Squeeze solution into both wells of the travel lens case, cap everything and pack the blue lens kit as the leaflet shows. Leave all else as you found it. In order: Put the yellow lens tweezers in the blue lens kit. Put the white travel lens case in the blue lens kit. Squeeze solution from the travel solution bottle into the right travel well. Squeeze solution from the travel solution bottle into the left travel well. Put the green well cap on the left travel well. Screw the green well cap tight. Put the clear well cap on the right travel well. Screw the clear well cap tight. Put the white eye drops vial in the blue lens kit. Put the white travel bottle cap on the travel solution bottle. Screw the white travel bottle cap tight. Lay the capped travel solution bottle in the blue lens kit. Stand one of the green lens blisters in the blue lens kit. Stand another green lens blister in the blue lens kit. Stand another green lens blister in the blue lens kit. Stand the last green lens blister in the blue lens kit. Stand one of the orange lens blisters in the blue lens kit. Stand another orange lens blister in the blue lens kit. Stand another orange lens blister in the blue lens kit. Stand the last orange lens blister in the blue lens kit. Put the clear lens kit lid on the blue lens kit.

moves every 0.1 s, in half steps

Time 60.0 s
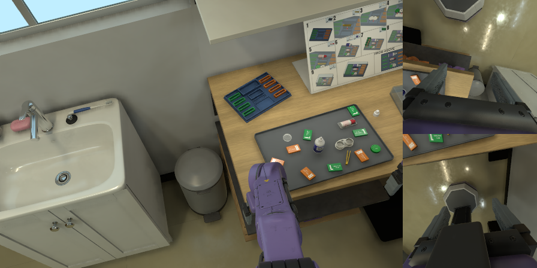C555 R605711342500600500597500523094e670628296 L513726333500600500403500477094e511620266

hold
R500496500 L500496500
R500484500e500484500 L500484500e500484500
R500468500e500468500 L500468500e500468500
R500452500e500454500 L500450500e499454498
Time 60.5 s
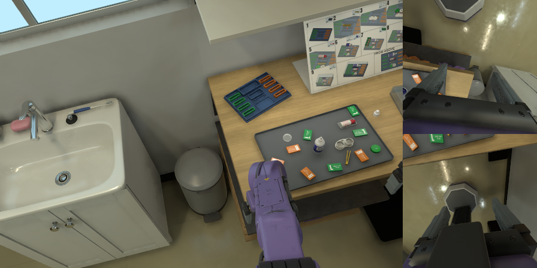C555 R605709343500600500597500523094e670625296 L513724333500600500403500477094e511618266

R500440500e500450496 L500440500e499448494
R500442500e500448496 L500442500e500448496
R499444498e501448497 L500446500e501448497
R499450498e500450500 L499450498e500450500
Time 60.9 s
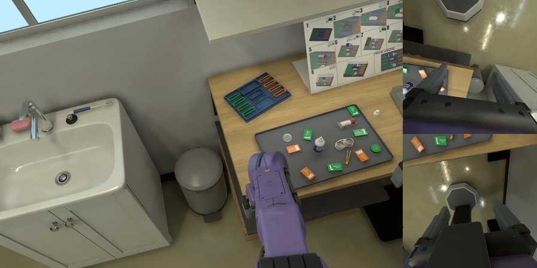C555 R605698342500600500597500523094e670616295 L513712333500600500403500477094e511608265

R500450500e500450500 L500450500e500450500
R500452500e500450500 L500450500e500450500
R500450500e500450500 L500450500e500450500
R500452500e500450500 L500454500e501450502
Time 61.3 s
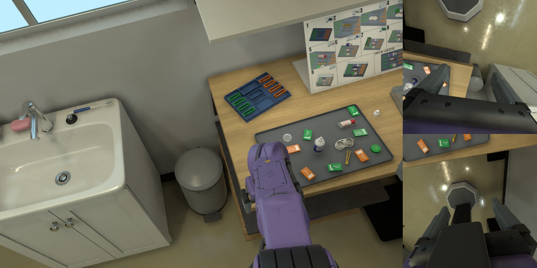C555 R605689342500600500597500523094e670607295 L513703334500600500403500477094e511599265

R500458500e499452503 L500460500e500452504
R500470500e501458506 L500470500e500458509
hold
hold
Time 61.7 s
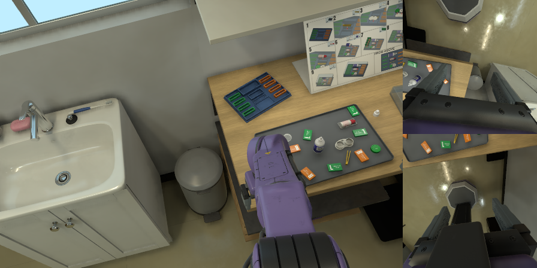C555 R605683342500600500597500523094e669600296 L513697333500600500403500477094e511592267

hold
hold
hold
R499486494e513506498 L495490494500516500500
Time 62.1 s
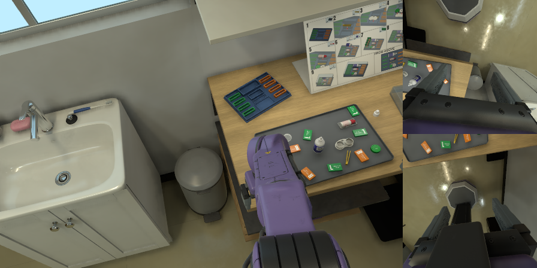C555 R605683342500600500597500523094e670600296 L513697333500600500403500477094e511592267

R498474487e522512500 L488480488500536500500
R497470484e525514501 L478466477500566500500
R497474484e521512501 L468454466500592500500e404504442
R497484488e512508501 L461446461500610500500e346532429
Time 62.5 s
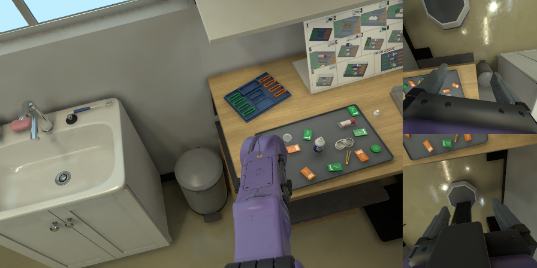C555 R605678340500600500597500523094e673602296 L509691329500600500402500521094e502591260

R497492495 L457442461500618500500e316564431
L453442462500622500500e323588436
L454442464500622500500e352598446
L458444463501622502500e373612457
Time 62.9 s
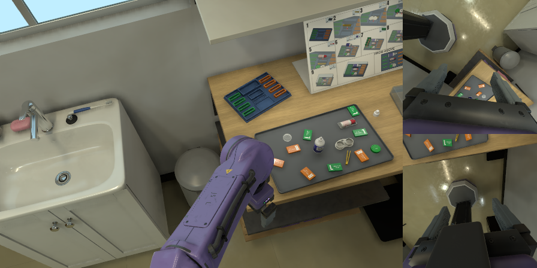C555 R604677340500600500597500523094e674602296 L501680322501600500444500583094e471605248

L459444460499620503500e387628472
L458446458499620503500e403636482
L451448457499620503500e426628489
L448450456500622500500e448610489
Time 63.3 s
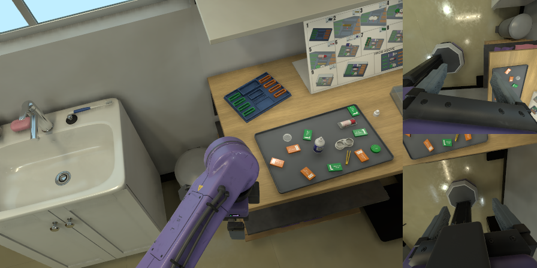C555 R605677340500600500597500523094e674602296 L494671315500600501516499599094e453628243

L447452454498622501500e467580482
L450452455499620503500
L454454455499618503500
L458458458498608501500
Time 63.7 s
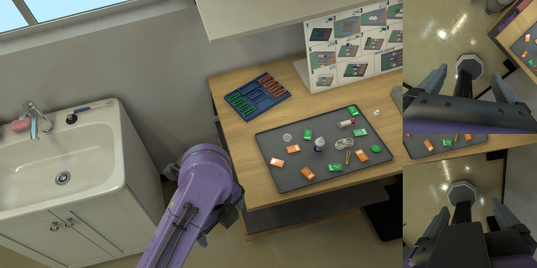C555 R605677340500600500597500523094e674602297 L485662307500600501579499562094e448640239

L463464464498594501500
L473474475498568501500
L483482484498546501500
L492490493498524501500
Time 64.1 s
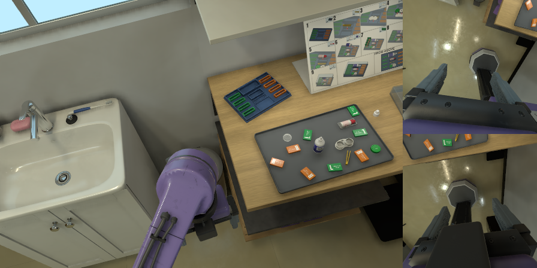C555 R605677340500600500597500523094e674602297 L480658302500600500597500525094e448643236

L498496496
hold
hold
hold
B500500502
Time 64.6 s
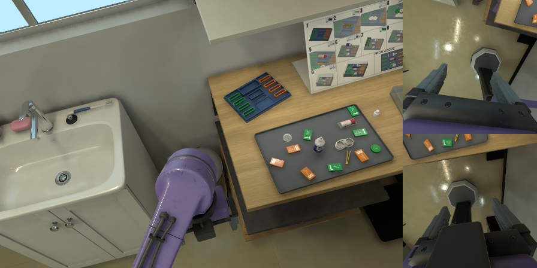C555 R605677340500600500597500523094e674602297 L480657302500600500597500523094e448643236

B502500509
B504500519
B507500530
R496500502 L496502500 B509500539
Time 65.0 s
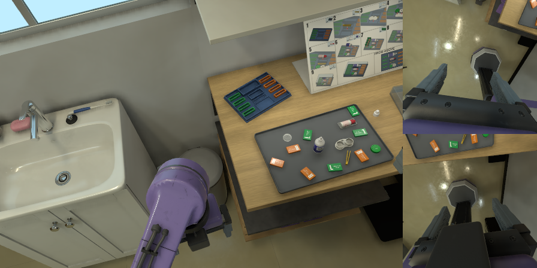C555 R598677343500600500596500530094e671602303 L476657297500600500596500529094e448643231

B510500547
L497500499 B512501555
B514501563
B515501568
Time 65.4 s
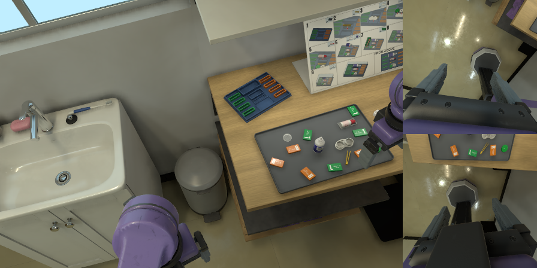C555 R578677349500600500589500546094e657602321 L465657283500600500589500545094e449643214

R497500499 B516501573
R497500499 L499500498 B517501577
B517501580
B517502581
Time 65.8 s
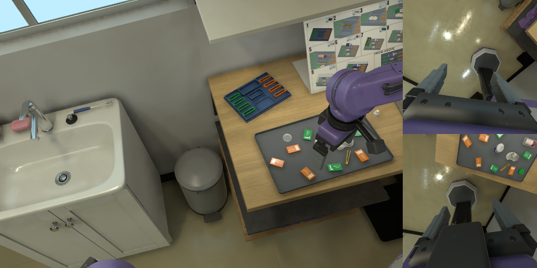C555 R553677352500600500578500563094e634602343 L457657264500600500578500563094e456643191

B518502581
B518502579
B517501576
B516501572
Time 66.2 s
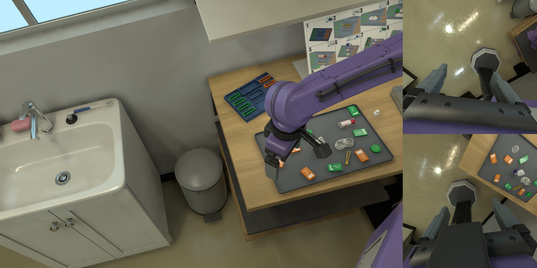C555 R521677348500600500559500581094e605602359 L451657238500600500559500581094e469643169

B515501568
B513501563
B512501555
B510501547
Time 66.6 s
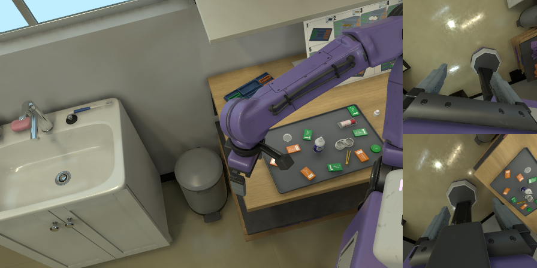C555 R501677341500600500543500590094e580602367 L452657220500600500543500590094e482643155

L501500502 B508501538
R504500503 B506501529
L501498502 B505501519
L501498502 B502501509
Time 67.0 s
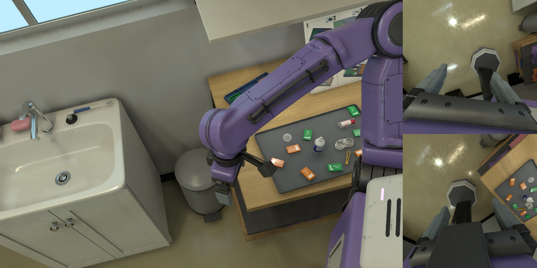C555 R493677336500600500536500593094e568602369 L453657212500600500536500593094e490643149

L500500504 B501501499
L502500504 B504501488
B508500476
L497500504500500500500 B511500463
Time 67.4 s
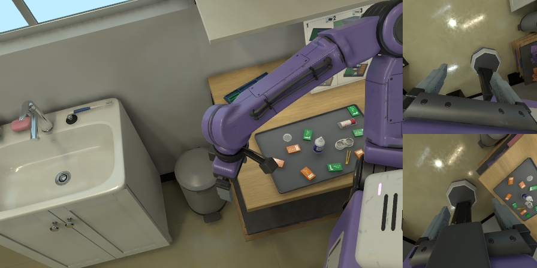C555 R495677340500600500540500592094e569602370 L449657218500600500540500592094e485643152

R498502505 B514500453
L498500505 B517500444
B520499435
B522499427
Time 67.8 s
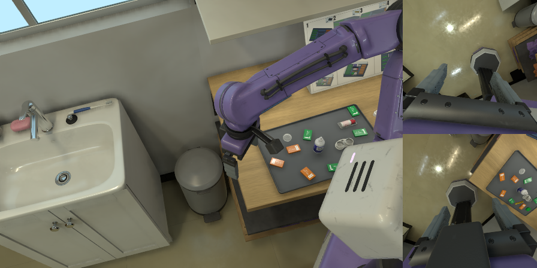C555 R502677354500600500555500584094e580602371 L437657241500600500555500584094e462643168

R501500502500502500500 L499500503 B523499422
B524498419
R501500502 B525498416
B526498417
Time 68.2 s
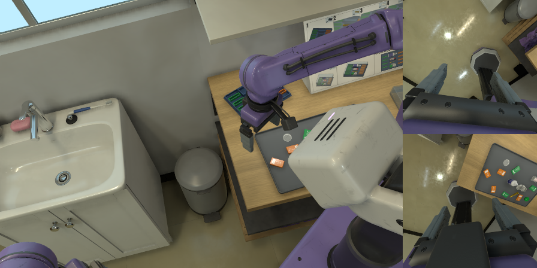C555 R515677371500600500573500568094e595602368 L426658276500600500573500569094e434643198

B525498419
B524498422
B522498428
B520499435
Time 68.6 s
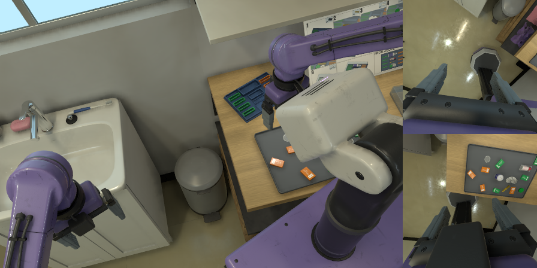C555 R532677383500600500586500551094e609602363 L424658310500600500586500551094e414643233

B517499444
B514499454
B511499464
B508499476
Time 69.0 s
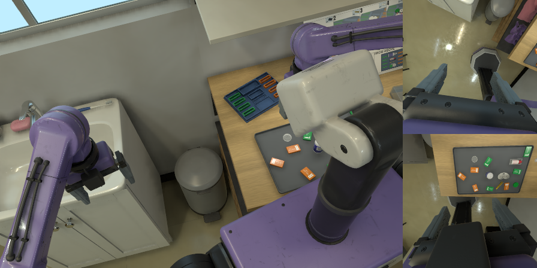C555 R543677388500600500592500539094e618602358 L426657330500600500592500540094e406643257

R498498496 L498500496 B504500489
R496498497500498500500 L497500495
hold
hold
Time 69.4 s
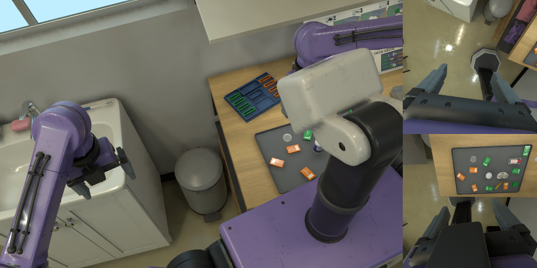C555 R543677388500600500592500539094e618602357 L426657331500600500592500539094e405643261

hold
hold
hold
hold
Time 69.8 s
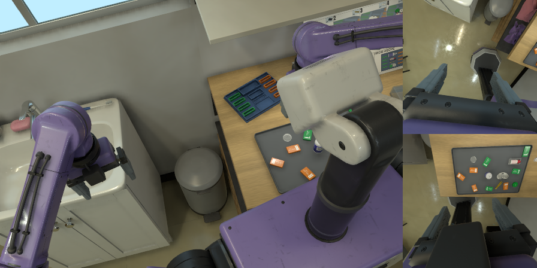C555 R543677389500600500592500539094e618602357 L426658331500600500592500539094e405643260

R501500502
R506504517503494505500e524522517
R512510539506484513496e550554536
R524518573512470525500e588606555
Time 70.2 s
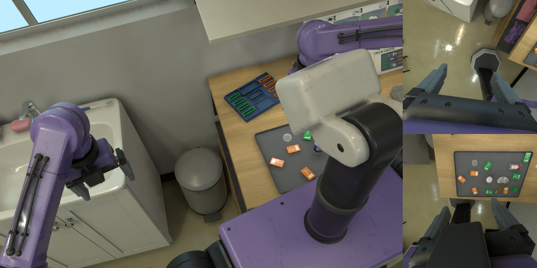C555 R544678393495600502589503545090e622606360 L425658331500600500592500539094e405643260

R533528602520460537496e612656557
R544542614528452544500e621694540
R550556614535448545497e610704507
R555568602541446545500
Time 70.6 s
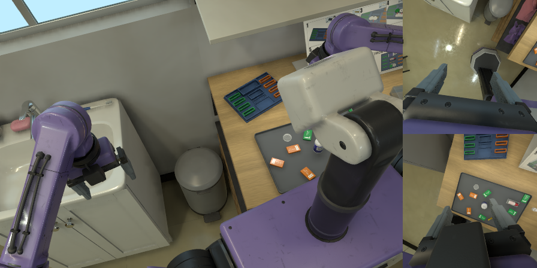C555 R551686413466593512569515571083e642637368 L426657331500600500592500539094e405643260

R559576587546448545497
R566584564548454541500
R573592542546460536497
R580600519539472526500
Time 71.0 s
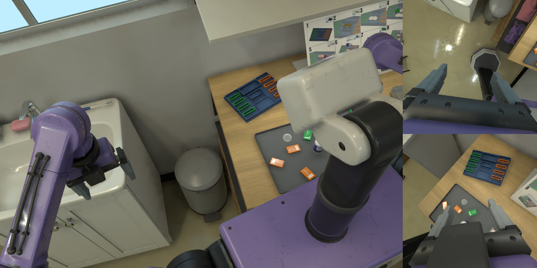C555 R564701424440577523542506590077e654670354 L426657331500600500592500539094e405643260

R582604501528482518497e494642385
R580602477515490508500e483614386
R575598453506496504497e479586386
R565590427e477562373
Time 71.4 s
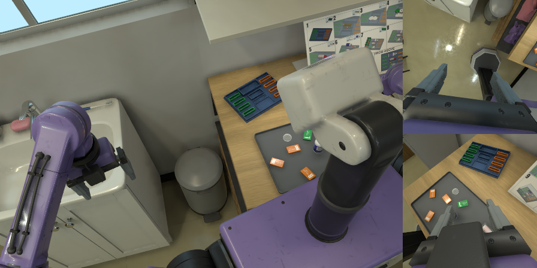C555 R578720419434570526537500593071e652693333 L426658331500600500592500539094e405643260

R554580405500500500497e487520366
R543570391e501472367
R535562383e509434374
R526556392e506424391
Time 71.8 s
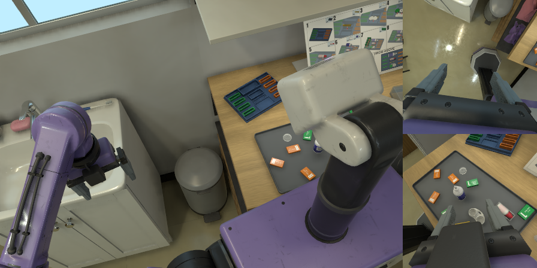C555 R586733399434570526537500593068e650692309 L426657331500600500592500539094e405643260

R520550408e500430416
R512542441e499454452
R507536468499500498503e502472481
R501522488e503488501
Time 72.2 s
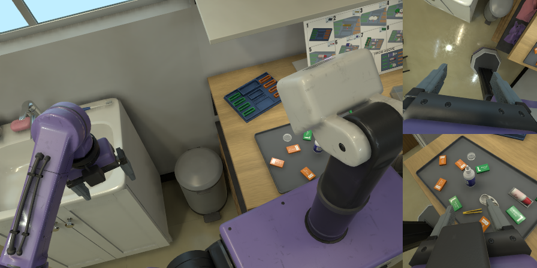C555 R588740389434571526537500593071e650683297 L426658331500600500592500539094e405643260

R501512497499500498496
hold
hold
hold
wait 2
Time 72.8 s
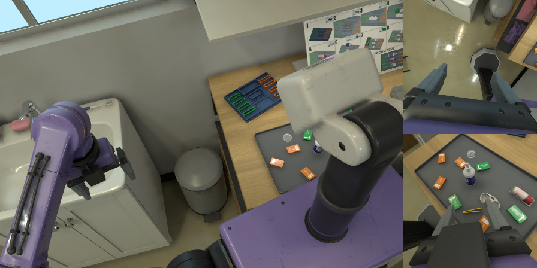C555 R588741389435571526537500593066e650682297 L426658331500600500592500539094e405643260

R496512502501498502500e509492514
R495526503e515486526
R492540506e520482537
R492546506e518484542
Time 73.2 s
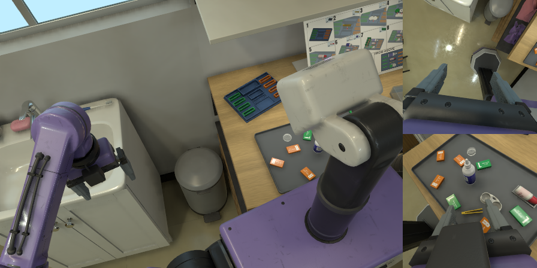C555 R587746390434570526536500593066e653680301 L426657331500600500592500539094e405643260

R495542503498500501500e515488535
R497532499e510490526
R500516500500500500500
R500506500
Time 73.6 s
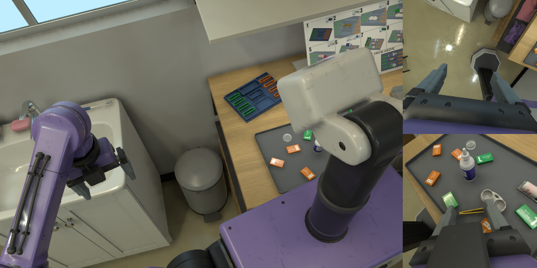C555 R587751390433570525536500593066e655678306 L426657331500600500592500539094e405643260

hold
hold
R500500500500500500497
hold
R500500500500500500497
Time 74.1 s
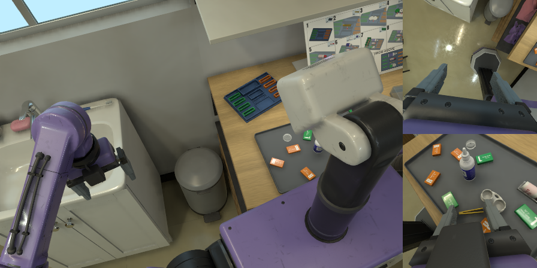C555 R587751390434570525536500593063e655678306 L426658331500600500592500539094e405643260

hold
R500500500500500500497
hold
R500500500500500500497
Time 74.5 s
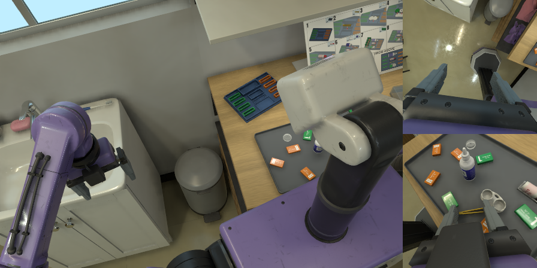C555 R587751390434570525536500593057e655678306 L426657331500600500592500539094e405643260

hold
R500500500500500500497
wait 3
R500480500
R501460506e506476504
